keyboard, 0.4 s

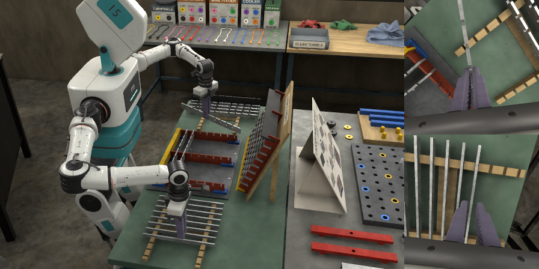R -94 1024 970, 0 100 0, -22 0 -98, 18. L -2 988 1698, 1 100 1, 67 -1 74, 5. Base. Camera 1082, -1 54 84, 100 2 0

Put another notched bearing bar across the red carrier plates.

L> a22 s62 e16 x5
